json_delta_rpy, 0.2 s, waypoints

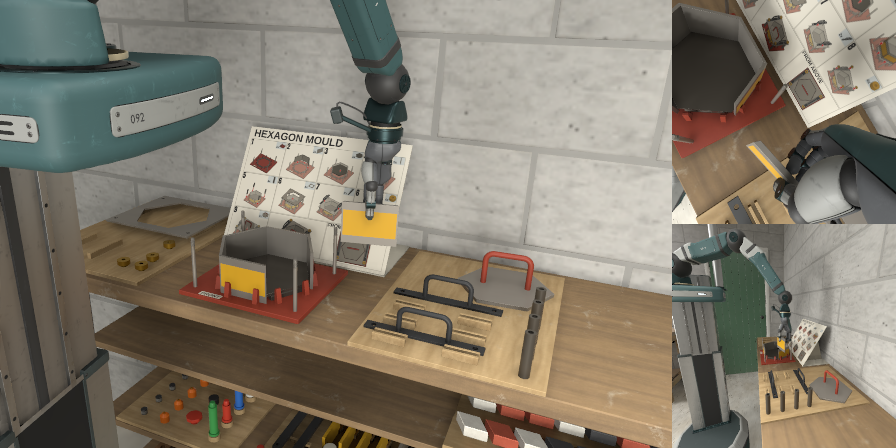R 276 481 200, 11 -59 -80, -14 79 -60, 0, tips 19 59 115, 23 71 98, 5 74 105. Base. Camera 476 -495 553, -25 90 -35, 96 27 3

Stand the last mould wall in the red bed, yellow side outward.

{"arm": {"position": {"x": -26.3, "y": -4.3, "z": 1.8}, "rotation": {"roll": 0.0, "pitch": 0.0, "yaw": 9.5}, "thumb": {"thumb_x": 2.6, "thumb_y": 13.5, "thumb_z": -10.1}, "index": {"index_x": -0.1, "index_y": -2.2, "index_z": 0.2}, "middle": {"middle_x": 0.0, "middle_y": -2.2, "middle_z": 0.0}}}
